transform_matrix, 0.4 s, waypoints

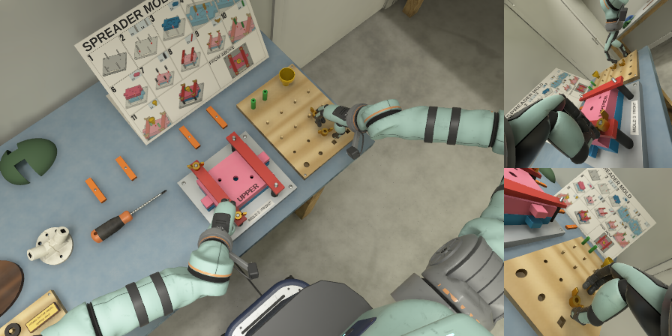R 410 -391 39, 3 1 -100, 100 8 3, 34, tips 13 16 105, 18 62 105, 3 62 105. L 385 -62 84, 18 -19 -97, -68 68 -26, 0, tips 18 -35 68, 17 -28 99, 5 -37 62. Base. Camera 191 33 959, 27 -22 -94, -64 -77 0
right matrix: -0.083 0.996 0.030 0.410 0.997 0.083 0.005 -0.391 0.003 0.030 -1.000 0.039; gripper: 0.034; thumb: 0.013 0.016 0.105; index: 0.018 0.062 0.105; middle: 0.003 0.062 0.105
left matrix: -0.709 -0.682 0.179 0.385 -0.706 0.684 -0.186 -0.062 0.004 -0.258 -0.966 0.084; gripper: 0.000; thumb: 0.018 -0.035 0.068; index: 0.017 -0.028 0.099; middle: 0.005 -0.037 0.062
base: 0.000 0.000 0.000

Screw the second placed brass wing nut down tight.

right matrix: -0.083 0.996 0.027 0.412 0.997 0.083 0.006 -0.393 0.004 0.027 -1.000 0.037; thumb: 0.013 0.015 0.105; index: 0.018 0.063 0.105; middle: 0.003 0.063 0.105
left matrix: -0.703 -0.690 0.173 0.383 -0.711 0.683 -0.168 -0.058 -0.002 -0.241 -0.971 0.085; thumb: 0.018 -0.037 0.067; index: 0.012 -0.051 0.107
